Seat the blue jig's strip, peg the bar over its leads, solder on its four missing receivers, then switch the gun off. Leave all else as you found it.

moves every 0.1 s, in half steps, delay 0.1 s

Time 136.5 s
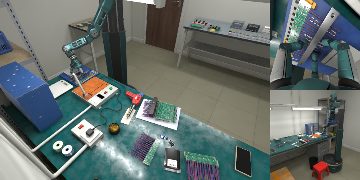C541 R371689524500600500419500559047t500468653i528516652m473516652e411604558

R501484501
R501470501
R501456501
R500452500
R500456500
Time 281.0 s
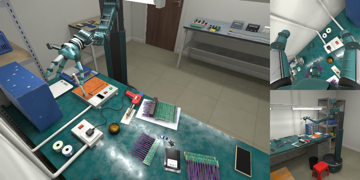C541 R415596387472571435525570567148t500416653i573542653m427542652e443589498

R500530500e500532500
R500538500e500540500
R500546500e501546501
R501552499e501548501
R501554499e501548501
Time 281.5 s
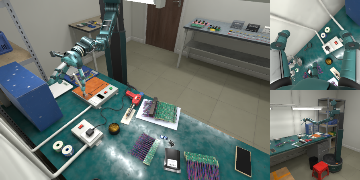C541 R415606387472571435525571566148t500416653i573542653m427542652e443598498

R501550501e501548501
R501544501e501544501
R500540500e500540500
R500538500e500540500
R500540500e500542500
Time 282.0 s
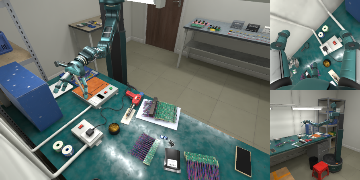C541 R415618387472571435525571566148t500416653i573542653m427542652e443610498

R500542500e500544500
R500546500e500544500
R500542500e500542500
R500542500e500542500
R500542500e500544500
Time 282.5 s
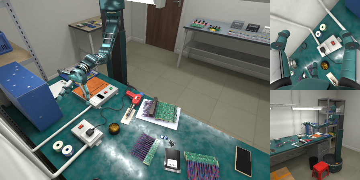C541 R415631387472571435525571566148t500416653i573542653m427542652e443622498

R500544500e500544500
R500544500e500544500
R500544500e500544500
R500542500e500544500
R500542500e500544500
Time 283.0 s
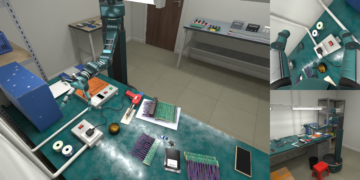C541 R415643387472571435525571566148t500416653i573542653m427542652e443634498

R500546500e501546501
R500544500e500544500
R500542500e500544500
R500542500e500544500
R500542500e500546500
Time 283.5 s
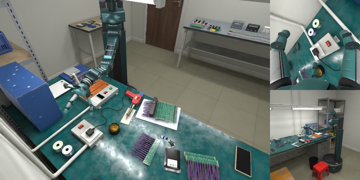C541 R415654387472571435525571566148t500416653i573542653m427542652e443646498

R500538500e500542500
R500528500e501534499
R500518500e500522500
R500508500
hold
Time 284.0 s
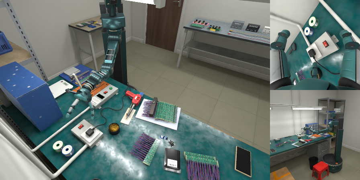C541 R415663387472571435525570567148t500416653i573542653m427542652e443656498

hold
hold
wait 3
Rt500506503i498499501m503498502
Rt500529509i486492506m516491507
Rt500562509i466480510m538478510
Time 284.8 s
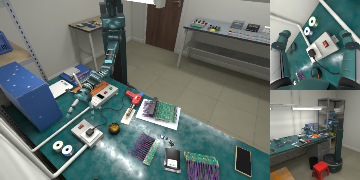C541 R415663387472571435525571567147t500420655i571541653m429541653e443656498

Rt500586495i456475509m547473508
Rt500588473i460477504m541476502
Rt500557473m522487500
hold
Rt500505496i494497498m503498499
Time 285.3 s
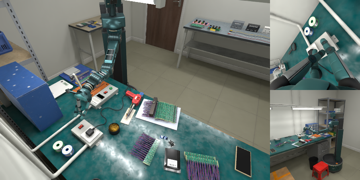C541 R415663387472571435525571567037t500531639i522513663m479512663e443656498

Rt500494505i493496492m508495492
Rt500481511i493496476m510494475
Rt500471514i498499459m503498458
Rt500477510i506503460m493504460
Rt500482509i505503476m494504476
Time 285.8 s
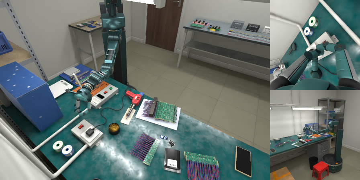C541 R415663387472571435525571567018t500522641i513508634m488507634e443656498

Rt500488507i502501486m499500484
Rt500493503m498501495
Rt500494502i501501497
R501508501
R503524500
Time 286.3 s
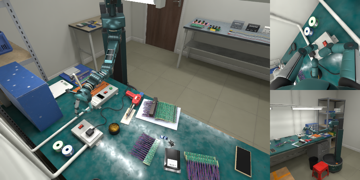C541 R415663387472571435525571566010t500501652i517510613m483510612e443656498

R504540498
R504556498
R504560498
R503562500
R503554500
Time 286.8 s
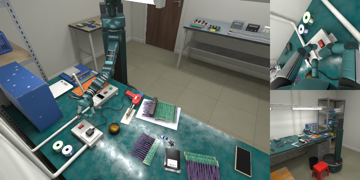C541 R416676387472571435525570567009t500500652i517510613m483510612e444660500

R501540501
R501528501
R501520501
R500516503
R502522504
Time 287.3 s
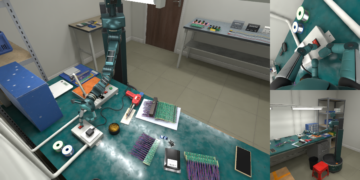C541 R416684387472570435524571566010t500499653i517510613m483510612e444663501

R501524501
Rt500503499
R500512500
R499496499
R497476497t500503499
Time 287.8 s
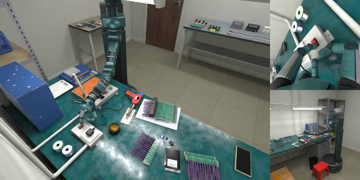C541 R417685387472570434524571566010t500498653i517510613m483510612e445664502

R497454497
R499444499t500499500
R499448499t500499500
R499466499
R499486499
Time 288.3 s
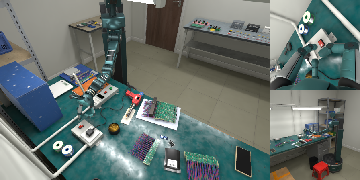C541 R416674387472571435525571566009t500500652i517510613m483510612e444661500

hold
hold
hold
R500498500
R500488500e500490500
R500476500e500478500
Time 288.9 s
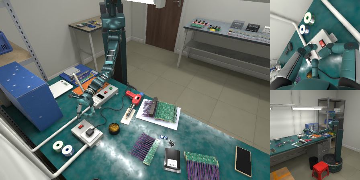C541 R416672387472571435525570567009t500500652i517510613m483510612e444660500

R501464501e500466500
R501456501e500458500
R501446499e501452499
R500452500e501456499
R500456500e500458500
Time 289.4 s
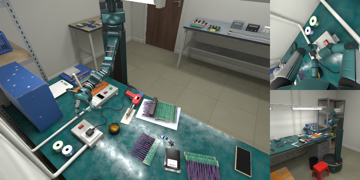C541 R416660386472571435525571566009t500500652i517510613m483510612e444650499

R500462500e500460500
R500462500e500460500
R500460500e500460500
R500460500e500460500
R500462500e500462500
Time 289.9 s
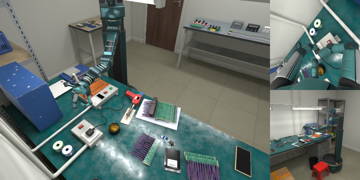C541 R416649386472571435525571566009t500500652i517510613m483510612e444639499

R500462500e500462500
R500460500e500462500
R500462500e500462500
R500462500e500462500
R500464500e501464501
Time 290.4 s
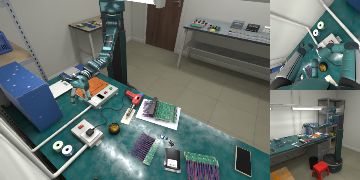C541 R416639386472571435525571567009t500500652i517510613m483510612e444628499

R500466500e501464501
R500468500e501464501
R500472500e500466503
R500484500e500478503
hold
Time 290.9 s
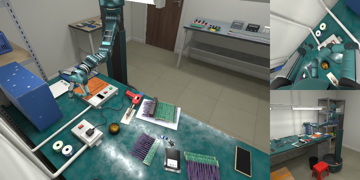C541 R416630386472571435525571566009t500500652i517510613m483510612e444618499

hold
hold
hold
hold
Rt500497501i501501503m499501503
Rt500478507i507504520m493504520
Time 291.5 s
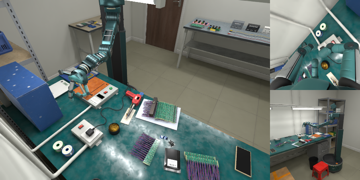C541 R416630386472571435525571566009t500500652i517510613m483510612e444617499

Rt500454509i527516537m473516537
Rt500436503i547527535m453527535
Rt500444495i544525519m456525519
Rt500461491
Ri513508498m486508498
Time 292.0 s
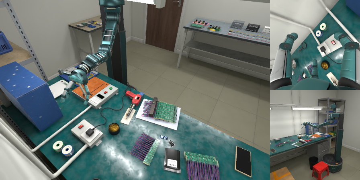C541 R416630386472571435525571566130t500428657i564537654m436537654e444617499

hold
hold
hold
hold
hold
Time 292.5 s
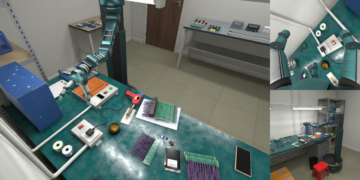C541 R416630386472571435525571566148t500416652i572542653m427542652e444617499

hold
hold
hold
hold
hold
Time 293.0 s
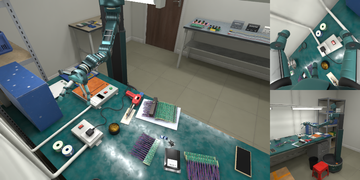C541 R416630386472571435525571566148t500416652i572542653m427542652e444617499

done
